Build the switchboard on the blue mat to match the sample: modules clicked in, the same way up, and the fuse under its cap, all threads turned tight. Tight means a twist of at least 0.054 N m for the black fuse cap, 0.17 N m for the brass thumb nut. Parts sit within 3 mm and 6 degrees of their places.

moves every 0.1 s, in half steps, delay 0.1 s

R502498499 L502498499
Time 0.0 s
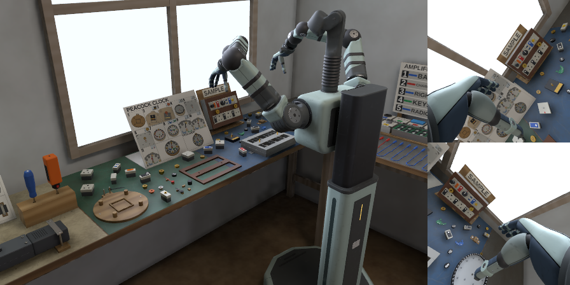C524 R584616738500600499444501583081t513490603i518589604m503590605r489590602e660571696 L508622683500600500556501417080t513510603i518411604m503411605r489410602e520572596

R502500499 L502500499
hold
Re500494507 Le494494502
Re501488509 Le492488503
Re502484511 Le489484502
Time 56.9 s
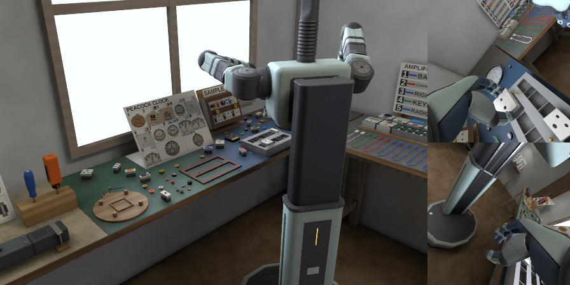C524 R622675659500600500423500436025t512520605i520558606m506558606r492534556e648560663 L574661697500600498429499430040t512488605i520435605m506435605r492464547e501585648

L583574525502502499500t502480496i499510498m499509498e589558534
L567586519502502499500e580564520
L546572514e564556512
L528546510t502479496e538540503
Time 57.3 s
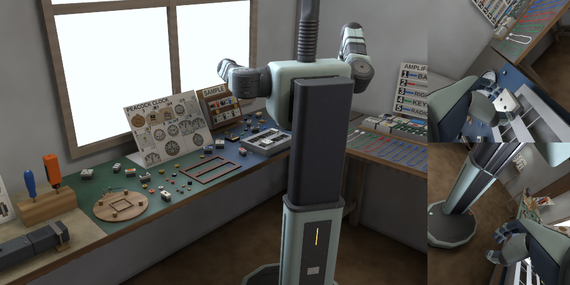C524 R622675659500600500423500436025t512520605i520558606m506558606r492534556e648560663 L590677702500600498428499431040t513488604i520435605m505435606r492464547e518596653

L509524503t502478495i499512498m500510497e517524500
Lt502477495m500511497
Lt502476495
Lt502475494i499513498m500512497
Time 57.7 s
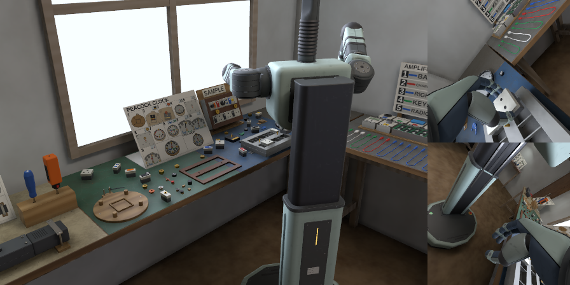C524 R622675659500600500423500436025t512520605i520558606m506558606r492534556e648560663 L591680703501600499428499431040t513487604i520435605m505435605r492464547e520599653

L498498497
hold
Lm499511497
R496498498 Lt502476495
hold
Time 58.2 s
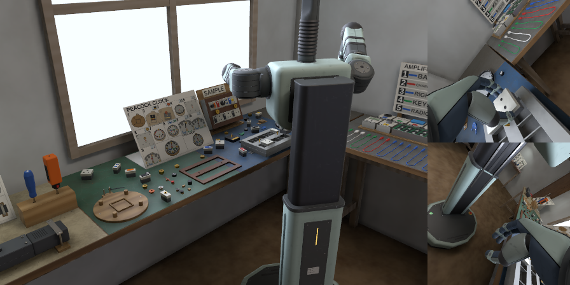C524 R622675659500600500423500436025t512520605i520558606m506558606r492534556e648560663 L591680702501600499428499431040t513487604i520435605m505435605r492464547e520599653

Lt502477495i499512498
Lt502478495i499511498m500510497
Lt501479496
L498498497502502499500
L495498493503502501500
L493502493503502501500
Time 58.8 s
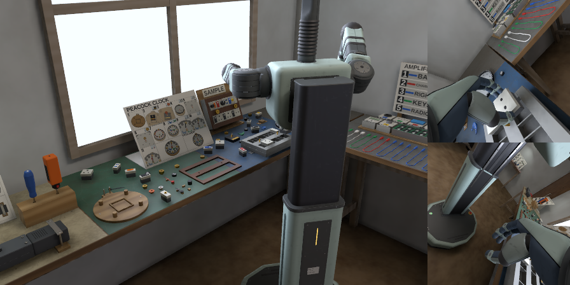C524 R622675659500600500423500436025t512520605i520558606m506558606r492534556e648560663 L591680702500600499427500431040t513488605i520436605m506435605r492464547e519599653

L494510495t502477495
L497516495500502500500
L498518497t502475494i498512497m499511497
L499512498t502474494i498513498
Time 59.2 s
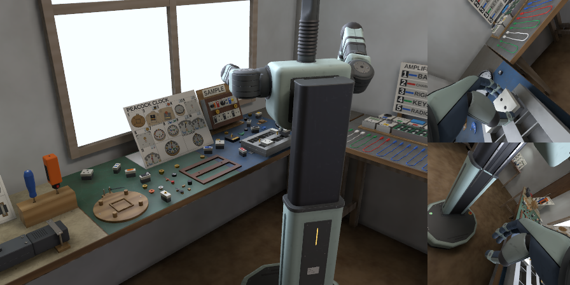C524 R622675659500600500423500436025t512520605i520558606m506558606r492534556e648560663 L590682702500600500427500432040t513488604i520436605m506435605r492464547e519600653

hold
L498500497t503473494m500512497
Li499514497
Lt502474494i499513497
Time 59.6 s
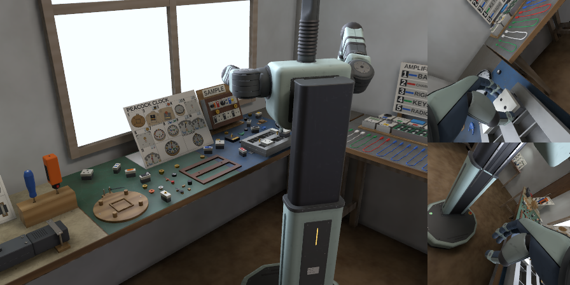C524 R622675659500600500423500436025t512520605i520558606m506558606r492534556e648560663 L590684702500600500426500432039t513487605i519435606m505435605r492464547e520601653

Lt501476494m500511497
Lt501478495i500512498m500510498
L496498498
Li499511498
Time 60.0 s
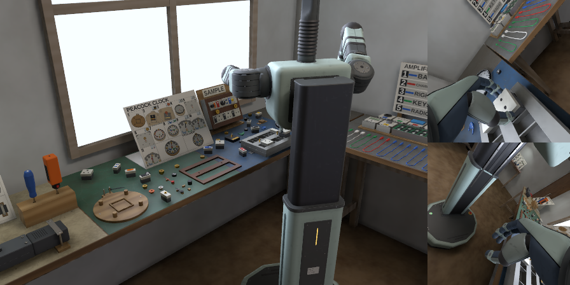C524 R622675659500600500423500436025t512520605i520558606m506558606r492534556e648560663 L590684702500600500426500432040t513488605i520435605m505435606r492464547e519601653

Lt501479495
hold
Lt501480496m499509497
Lt502478496m499510497
L499502498503500501500
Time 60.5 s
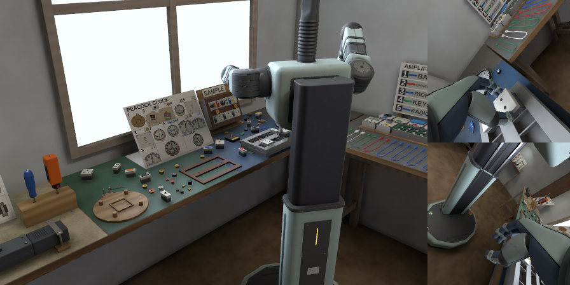C524 R622675659500600500423500436025t512520605i520558606m506558606r492534556e648560663 L590684702500600500427500432040t512488604i520435605m505435605r492464547e519601653

L501508497t502476495i499512498
L499518496503498501500t502475494m500511497
L499526496t502474494i499513497
R499500498 L498530497m500511497
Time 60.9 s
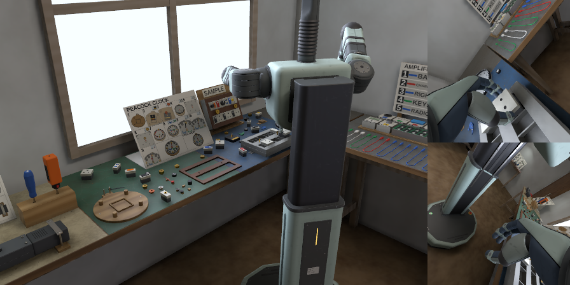C524 R622675659500600500423500436025t512520605i520558606m506558606r492534556e648560663 L591686701500600502427501432040t513488604i520435605m505435605r492464547e520603653

L494532502t501472493i499514497m500512498
L491528504t500470492i499515497
L489528502t501469491m499513496
L489526502499500503500m499513496
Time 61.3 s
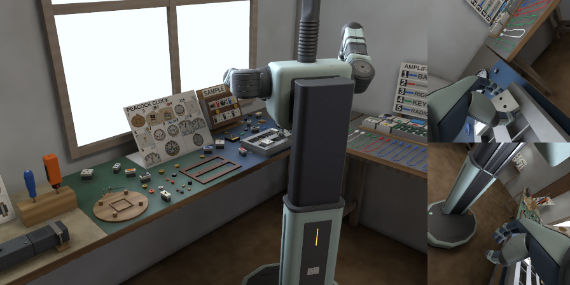C524 R622675658500600500423500436025t512520605i520558606m506558606r492534556e648560664 L591689701501600502427502432039t514489604i520437605m506437604r492464547e522605652

Lt501469492m499512497
hold
Lt501469493
Lt501471493i498512498m500511498
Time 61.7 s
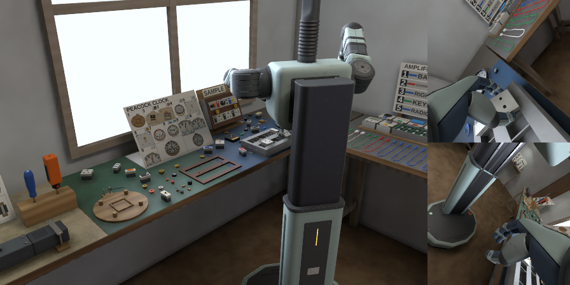C524 R622675659500600500423500436025t512520605i520558606m506558606r492534556e648561664 L591689701500600502427502432039t514489604i520437605m506437604r492464547e522605652

L489520502m500510498
L491514501498500501500t501472494i499511498
L493508500497502499500
L493500500496502498500
L494496502493500493500
L494494502488500489500t500474495m499510498
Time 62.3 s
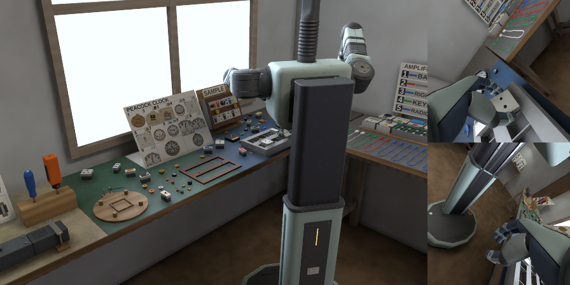C524 R622676659500600500423500436025t512520605i520558606m506558606r492534556e648560663 L591688701502600499426501433039t514489604i520437605m506437604r492464547e521604653

L494494502485500486500
L494494502484500484500t501475495i498511498
L494496502484500484500t501476495m500510498
L494496502484500484500i499511498
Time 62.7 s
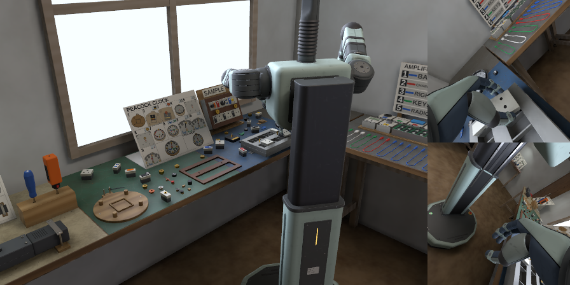C524 R622675659500600500423500436025t512520605i520558606m506558606r492534556e648560663 L591687702512599489426501433040t513489604i520436605m505436605r492464547e519605652

L496498501488500489500
L497498499493500493500
L499498498495500496500t501477496
hold
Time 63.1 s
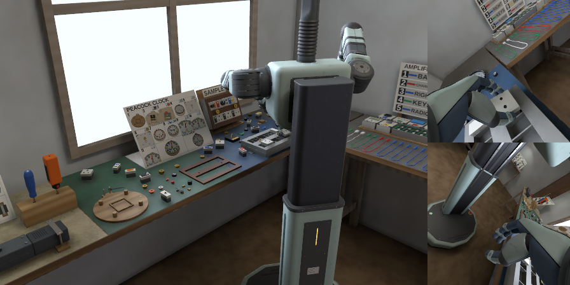C524 R622676659500600500423500436025t512520605i520558606m506558606r492534556e648560663 L590687702519596481426501433040t513489604i520436605m506436605r492464547e519607652

hold
L499500496499500498500
L499498496498500497500
L499498496495500493500t501476495
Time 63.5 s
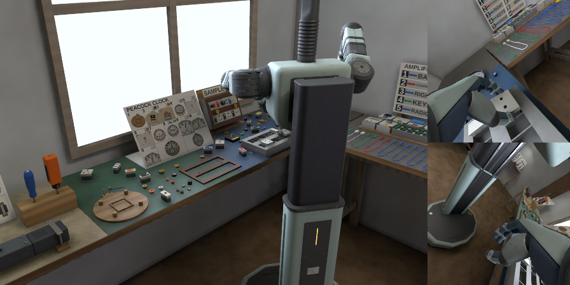C524 R622676659500600500423500436025t512520605i520558606m506558606r492534556e648560663 L591687702520596480426501433040t513489605i520436605m506436605r492464547e519607652

L499496496492500491500
L501496497493500493500
L501498497495500493500t502475495m499511497
L499500496497500495500
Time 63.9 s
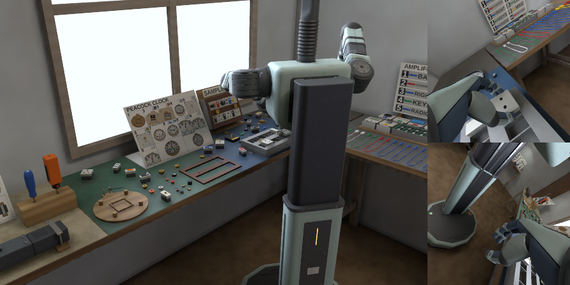C524 R622676659500600500423500436025t512520605i520558606m506558606r492534556e648560663 L591686702525594475426502433040t513489605i520436605m505436605r492464547e519608651

L498502497497500495500
L499506498494500495500
L499508498494500495500
L499508498494500495500
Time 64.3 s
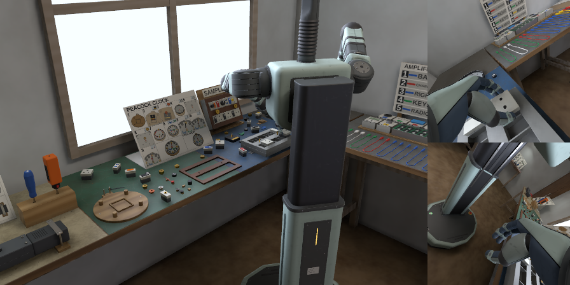C524 R622676659500600500423500436025t512520605i520558606m506558606r492534556e648560663 L590687702528592472426502433040t513489605i520436605m505437605r492464547e519610651

L499506498495500496500
hold
L499504496499500498500t502474494i499512498
Lm500511497
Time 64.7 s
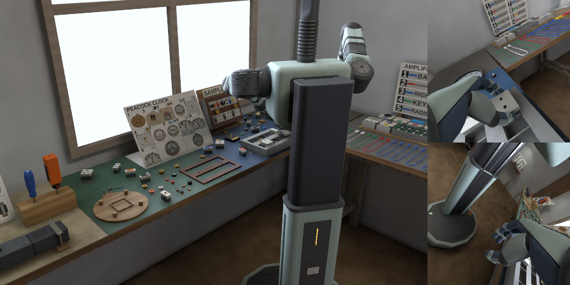C524 R622676659500600500423500436025t512520605i520558606m506558606r492534556e648560663 L590688702530590470426502432040t513489605i520436605m505437605r492464547e520611651

hold
hold
L502506496
L502508496
L499510496t502475495i499511498m500510497
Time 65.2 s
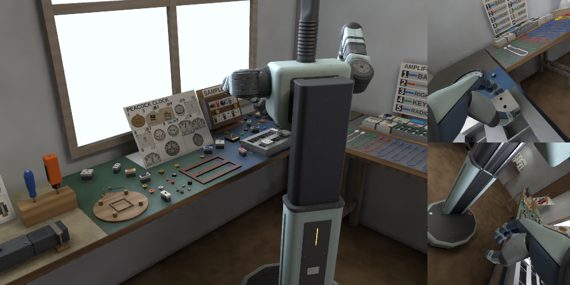C524 R622676659500600500423500436025t512520605i520558606m506558606r492534556e648560663 L590688702530590469426502432039t514489605i520437605m505437605r492464547e521612651

L499508496
L501508494
L501508494t501482497i499508498m500508498
Lt500494500i500503500m500503500
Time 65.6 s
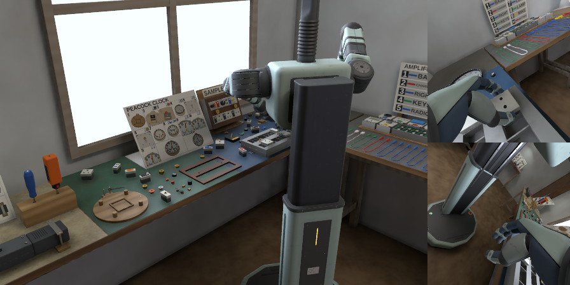C524 R622676659500600500423500436025t512520605i520558606m506558606r492534556e648560663 L590689702530590469426502432040t514489605i520437605m506437604r492464547e521612651

Lt500501500i500499500m500499500
hold
L499504496i500499500m500499500
Lt500501500i500499500m500499500
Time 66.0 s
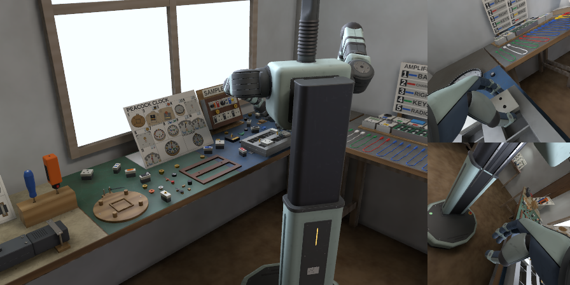C524 R622676659500600500423500436025t512520605i520558606m506558606r492534556e648560663 L591690702530590469426502433043t514491605i520435605m506436604r492464547e521613650

Lt500502500i500497500m500496500
Lt500505500i500493500m500492501r500501502
Lt499504500i500493500m499490501r500501504
Lt499501500m499491501r500501504
Lm499493501r500501505
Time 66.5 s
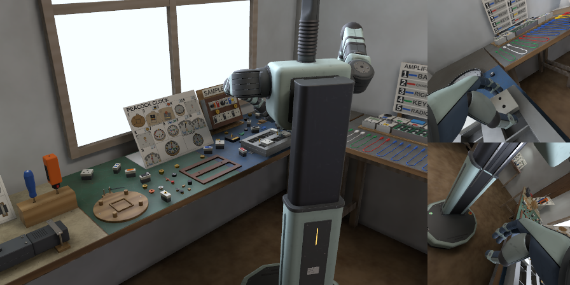C524 R622676659500600500423500436025t512520605i520558606m506558606r492534556e648560663 L590690702530590469426502433054t514496605i520428606m506428605r492465550e521613650

L499496498501500502500r500501504
L498490497502500503500r500501503
L498482497507500507500m500503500
L498478497514500513500r500500501e488482504
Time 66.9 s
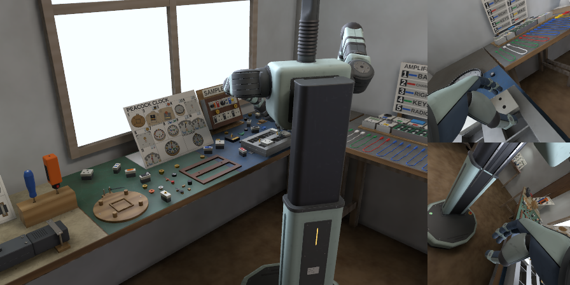C524 R622676659500600500423500436025t512520605i520558606m506558606r492534556e648560663 L590689702529591471426502433057t513495605i520427605m505423606r492466555e520611651

L499478496521500520500m500504500
L498482494527500525500
L498486494529500528500
L499488496525498526500
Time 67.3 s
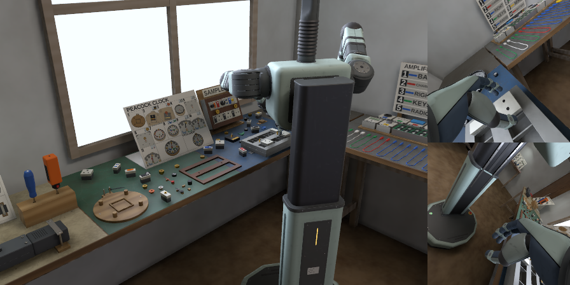C524 R622676659500600500423500436025t512520605i520558606m506558606r492534556e648560663 L590685702514598486426501433055t513495605i520427605m505427606r492466555e518604652

L499492496519500521500
L499494496514500513500t500499500i500501500m500502500
Lt500495500i500505500m500505500
Lt500492500i500508500m500508500
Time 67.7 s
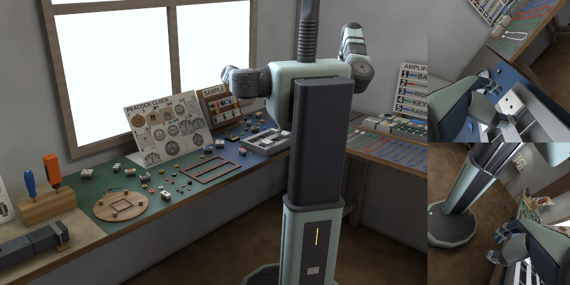C524 R622676659500600500423500436025t512520605i520558606m506558606r492534556e648560663 L590684702501600499426500432053t513494605i520428605m505428606r492466555e519601653

Lt500490500i500510500m500510500
Lt500489500i500511500m500506500
Li500505500m500506500
Lt499497500i500504500m500505500
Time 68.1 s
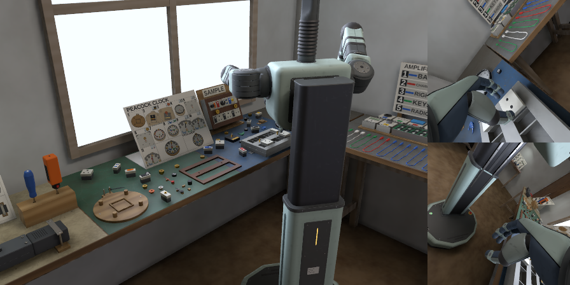C524 R622676659500600500423500436025t512520605i520558606m506558606r492534556e648560663 L589684702501600499426500432031t513483605i520440606m505438606r492466555e519601653

Lm500502500
Lt500492498i499506499m500505498r500500499
L499504498t500498500i500501500m501501500r500501500
L499512498
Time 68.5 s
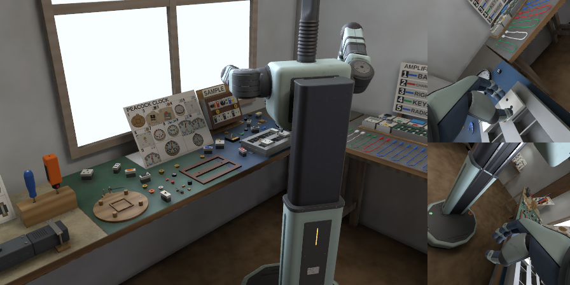C524 R622676659500600500423500436025t512520605i520558606m506558606r492534556e648560663 L589684702501600499426500432021t513478604i520444605m505443605r492466555e519601653

L498520497r500500501
L498522497m500499500
L498522494
L497524495i500499500
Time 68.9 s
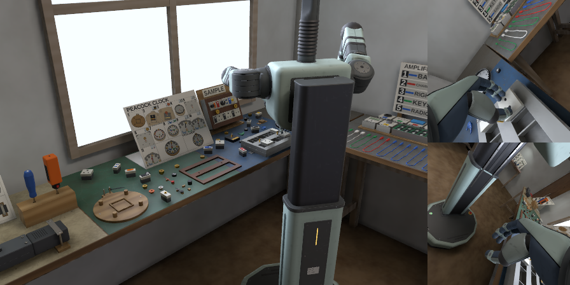C524 R622675659500600500423500436025t512520605i520558606m506558606r492534556e648560663 L590686702502600500426501432023t512480605i520444605m505444605r492466556e520603653

hold
Li500499500m500498501
L497516495t501499500
Li500498500m500497501
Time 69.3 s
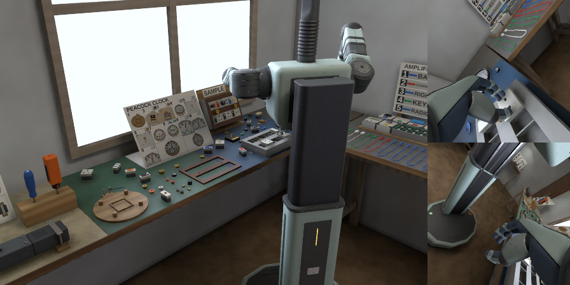C524 R622676659500600500423500436025t512520605i520558606m506558606r492534556e648560663 L590687702502600499426501432024t512480605i520443605m505443605r492466556e521603653

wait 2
L497514495
L497504495
L497490495m500497501
L499464496t502499500
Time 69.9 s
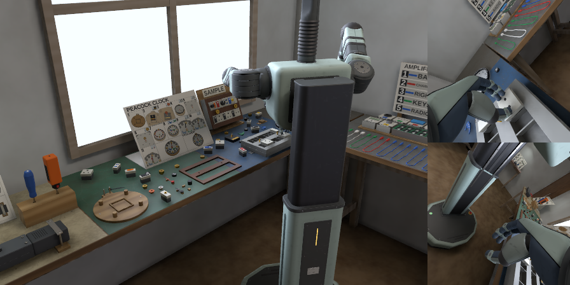C524 R622676659500600500423500436025t512520605i520558606m506558606r492534556e648560663 L589687702501600499426500433024t513479605i520441605m505441605r492466556e520603653

L501438497t501500500i500501500m500499500e487466502
L499440496t500501500m500501500e486470500
L497458495m500502500
L498478497
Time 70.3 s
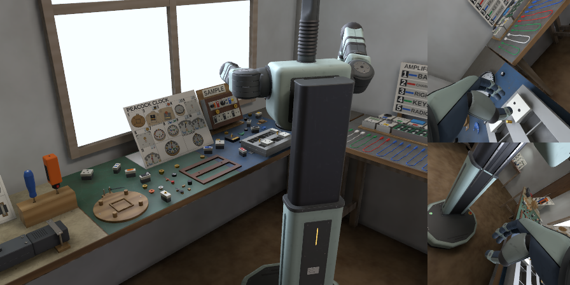C524 R622676659500600500423500436025t512520605i520558606m506558606r492534556e648560663 L589676702501600499426500432024t513479605i520442605m505441606r492466556e517596653

Lt499500500
hold
hold
hold
